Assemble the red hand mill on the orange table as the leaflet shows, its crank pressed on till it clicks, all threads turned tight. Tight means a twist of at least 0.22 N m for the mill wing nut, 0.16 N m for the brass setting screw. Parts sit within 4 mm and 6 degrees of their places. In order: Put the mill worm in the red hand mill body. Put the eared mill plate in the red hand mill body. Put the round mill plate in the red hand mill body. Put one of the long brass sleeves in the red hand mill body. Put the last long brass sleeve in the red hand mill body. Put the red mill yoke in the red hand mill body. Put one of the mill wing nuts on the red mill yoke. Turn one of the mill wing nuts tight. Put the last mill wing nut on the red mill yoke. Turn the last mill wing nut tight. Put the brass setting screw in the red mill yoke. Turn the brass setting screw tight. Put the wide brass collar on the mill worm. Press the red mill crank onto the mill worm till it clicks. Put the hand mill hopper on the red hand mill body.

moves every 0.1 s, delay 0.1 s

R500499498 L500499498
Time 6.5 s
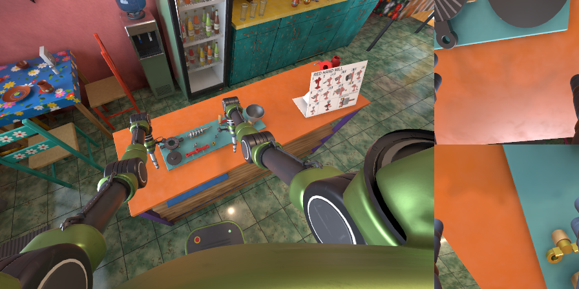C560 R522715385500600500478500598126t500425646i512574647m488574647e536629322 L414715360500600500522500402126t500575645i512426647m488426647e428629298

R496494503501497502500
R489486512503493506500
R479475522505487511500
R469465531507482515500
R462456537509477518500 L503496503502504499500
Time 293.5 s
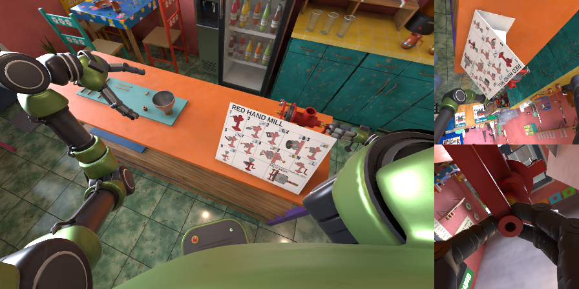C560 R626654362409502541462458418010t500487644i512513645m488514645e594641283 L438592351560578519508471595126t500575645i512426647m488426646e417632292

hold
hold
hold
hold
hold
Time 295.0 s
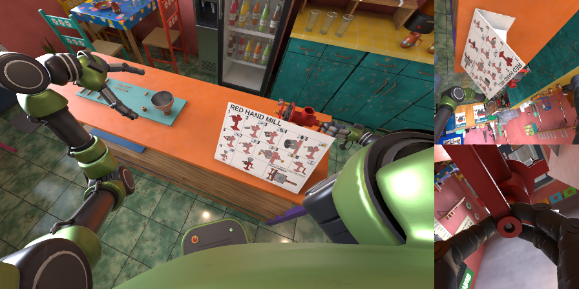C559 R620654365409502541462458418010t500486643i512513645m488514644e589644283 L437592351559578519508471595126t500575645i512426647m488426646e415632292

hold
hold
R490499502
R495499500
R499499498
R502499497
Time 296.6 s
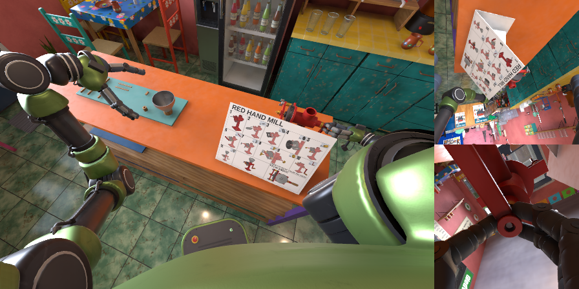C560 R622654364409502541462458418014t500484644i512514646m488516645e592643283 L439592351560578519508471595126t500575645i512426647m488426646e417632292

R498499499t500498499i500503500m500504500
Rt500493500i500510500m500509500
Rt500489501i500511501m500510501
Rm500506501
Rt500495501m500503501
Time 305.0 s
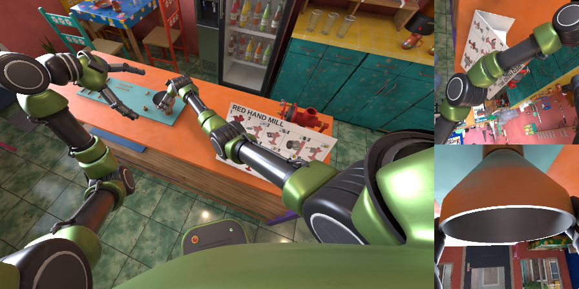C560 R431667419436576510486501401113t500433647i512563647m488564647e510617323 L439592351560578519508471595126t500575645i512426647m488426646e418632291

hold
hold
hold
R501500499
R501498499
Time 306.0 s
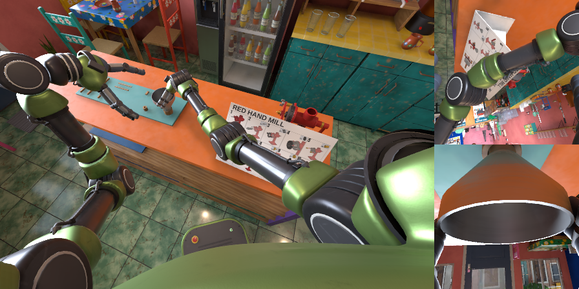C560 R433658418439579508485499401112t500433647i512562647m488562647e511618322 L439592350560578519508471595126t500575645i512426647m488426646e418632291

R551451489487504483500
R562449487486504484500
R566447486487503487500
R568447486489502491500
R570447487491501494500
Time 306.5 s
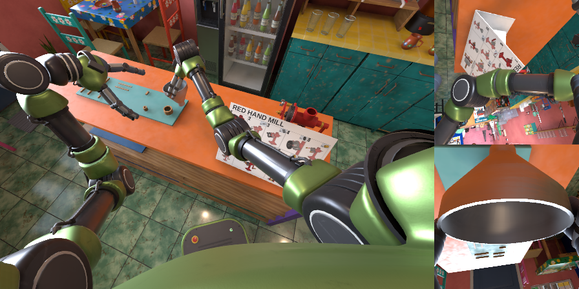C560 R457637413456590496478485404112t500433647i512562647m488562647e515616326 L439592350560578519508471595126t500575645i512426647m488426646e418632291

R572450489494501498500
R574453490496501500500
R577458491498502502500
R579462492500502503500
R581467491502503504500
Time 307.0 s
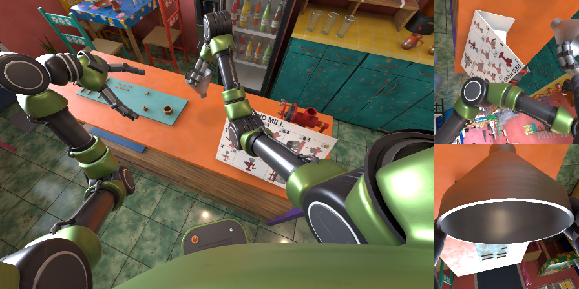C560 R488619409456589493476480405112t500433647i512562647m488562647e528618330 L439592350560578519508471595126t500575645i512426647m488426646e418632291

R583470491503504504500
R584474489504505504500
R584478487505507503500
R584481485506508503500
R583484483507510503500
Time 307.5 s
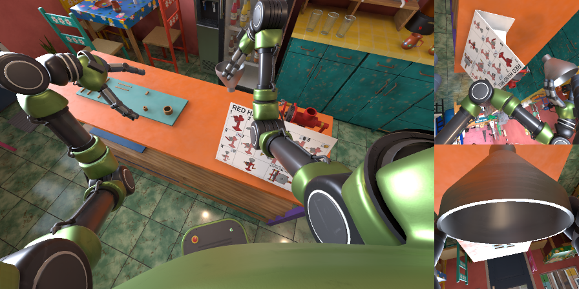C560 R522608404451587503469485406112t500433647i512562647m488562647e547623330 L439592350560578519508471595126t500575645i512426647m488426646e418632291

R583487480507511503500
R582490477507512502500
R581492474507513502500
R580494471507515502500
R579495467507516502500
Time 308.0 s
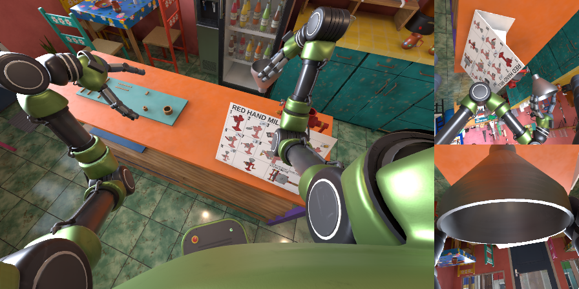C560 R557604395449584521452493412112t500433647i512562647m488562647e566629322 L439592351560578519508471595126t500575645i512426647m488426646e417632291

R577498464506517502500
R575500460506518502500
R573502458506520502500
R568506457506520502500
R561510458505520502500
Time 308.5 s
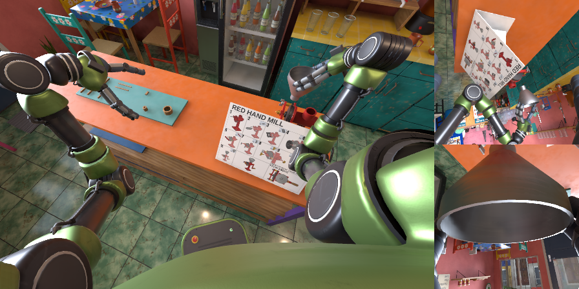C560 R589605380455579543430499428112t500433647i512562647m488562647e580636308 L439592351560578519508471595126t500575645i512426647m488426646e417632291

R545516467504515502500
R529518477502510501500t500518504m500480502
R514514488501505500500
hold
R500501498500501500500
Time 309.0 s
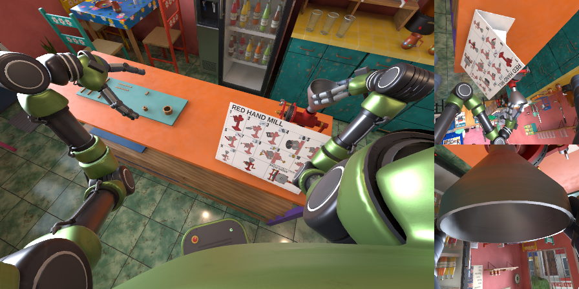C560 R602612371461576551420500440112t500432647i512562647m488562647e581642297 L439592351560578519508471595126t500575645i512426647m488426646e417632292

hold
hold
hold
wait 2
R498498498
R497498498
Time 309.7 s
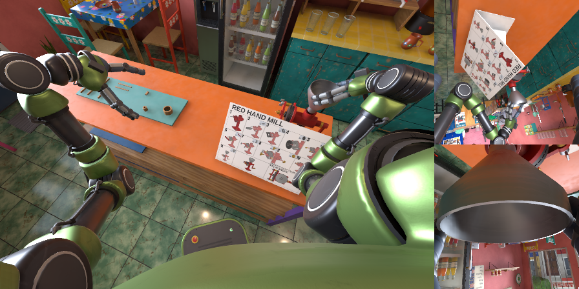C560 R602612371461576551420500440112t500432647i512562647m488562647e581642297 L439592351560578519508471595126t500575645i512426647m488426646e417632291

hold
hold
hold
R499498498500500498500
R498499497499500497500
R498501497
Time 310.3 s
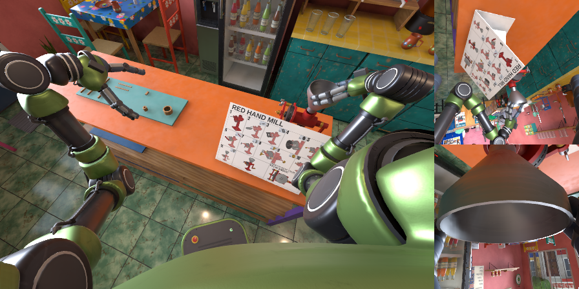C560 R601612371462577551420501440112t500432647i512562647m488562647e581642297 L439592351560578519508471595126t500575645i512426647m488426646e417632291

R499503498
R499504498
R499504498
R499503498
hold
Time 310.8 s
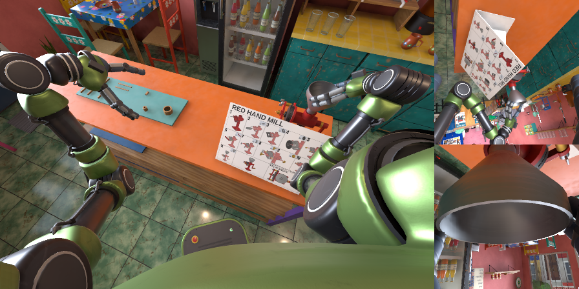C560 R601613371463578551420502440112t500432647i512562647m488562647e580643296 L439592351560578519508471595126t500575645i512426647m488426646e417632292

hold
hold
R499499499
R499496499
R499493499
R499491498
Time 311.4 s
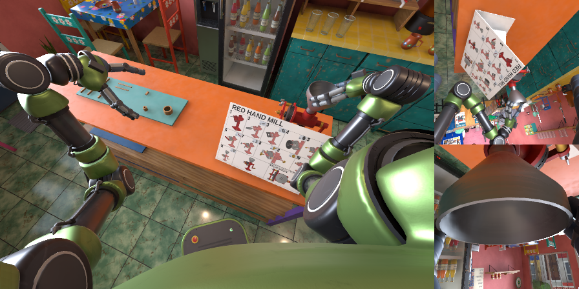C560 R601613371463578551420501440112t500432647i512562647m488562647e580643296 L439592351560578519508471595126t500575645i512426647m488426646e417632292

R499491498
hold
hold
hold
hold
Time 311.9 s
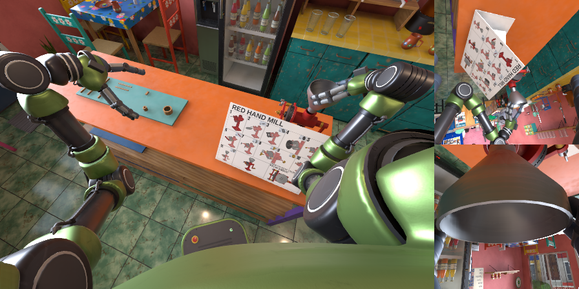C560 R601611371463578551420501440112t500432647i512562647m488562647e581642298 L439592351560578519508471595126t500575645i512426647m488426646e417632291

R500499498500500499500
R500501497
R500503497
R499505498
R499506498
R499506498
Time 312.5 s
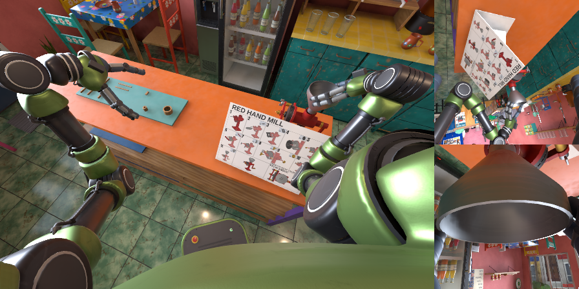C560 R601613371464578551420502440112t500432647i512562647m488562647e580643296 L439592351560578519508471595126t500575645i512426647m488426646e417632291

hold
R500502499
Rt500517504
hold
R499498498
hold
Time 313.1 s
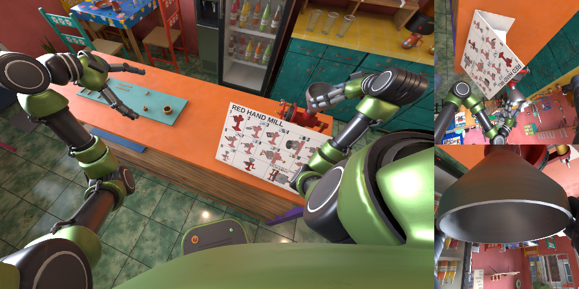C560 R601614371464578550420502440112t500432647i512562647m488561647e579644295 L439592351560578519508471595126t500575645i512426647m488426646e417632291

R499502498
R499509498
R499513498
R500512498
R500507498
hold
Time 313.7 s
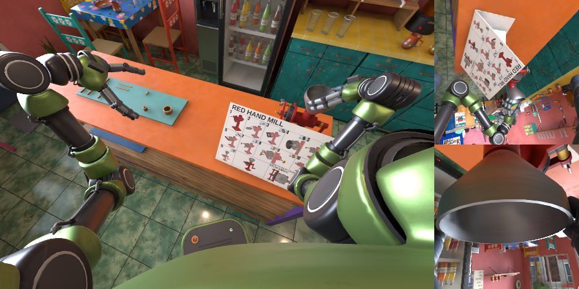C560 R601618370464578550420502440112t500432647i512562647m488561647e577646292 L439592351560578519508471595126t500575645i512426647m488426646e417632291

R499500499
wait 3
R499499498t500513503i500485502m500485502
Rt500504501i500495501m500495501
Rt500499500i500501500m500501500
Rt500498500i500502500m500502500
Rt500498501i500503500m500504500
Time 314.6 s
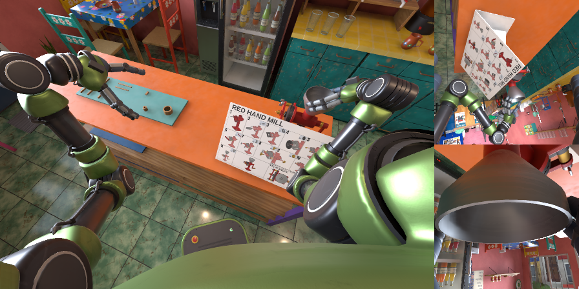C560 R601619371464578551420502440117t500429646i512563647m488563647e577646292 L439592351560578519508471595126t500575645i512426647m488426646e417632292

Ri500504500m500504500
Rt500499500i500509500m500509500
Rt500498500
Rt500498499
Rt500498499i500502500m500502500
hold
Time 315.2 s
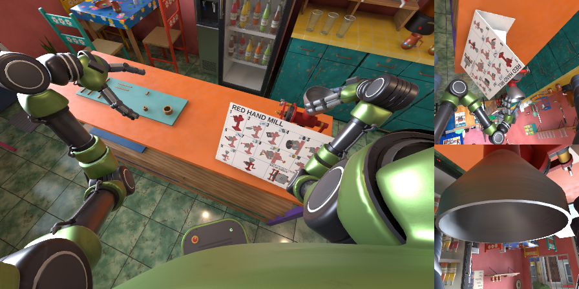C560 R601619371464578551420502440126t500424645i512574647m488574647e577646292 L439592351560578519508471595126t500575645i512426647m488426646e417632292

hold
R500487499t500501500
R501475498t500501500
R507466496
R515464492
R525464488
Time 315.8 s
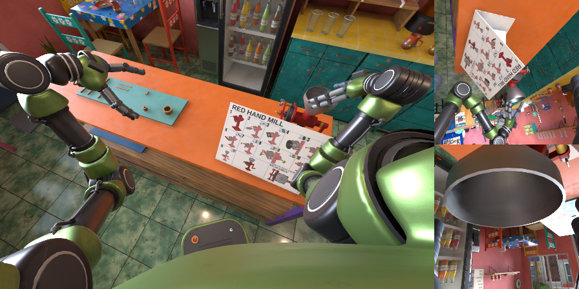C560 R603610370464578551420502440126t500425645i512574647m488574647e583641298 L439592351560578519508471595126t500575645i512426647m488426646e417632292

R532465485
R531469485
R525476488
R515485492
hold
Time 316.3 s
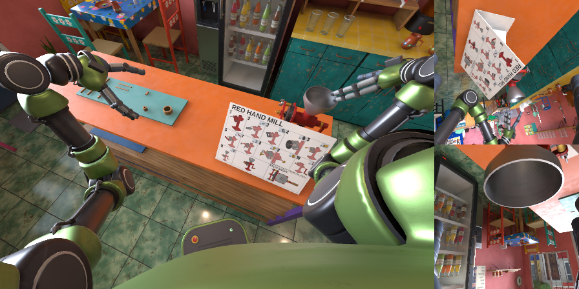C560 R615599365464578551420502440126t500425645i512574647m488574647e595633301 L439592351560578519508471595126t500575645i512426647m488426646e417632292

hold
hold
hold
hold
hold
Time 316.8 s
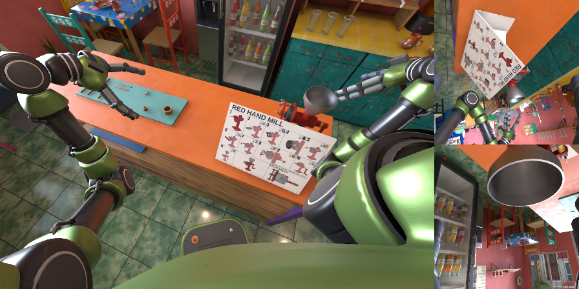C560 R615598365464578550420502440126t500425645i512574647m488574647e596633301 L439592351560578519508471595126t500575645i512426647m488426646e417632292

hold
hold
hold
hold
hold
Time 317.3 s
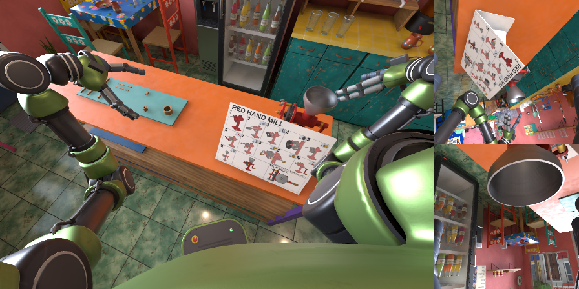C560 R615598365464578551420502440126t500425645i512574647m488574647e595633301 L439592351560578519508471595126t500575645i512426647m488426646e417632292

done
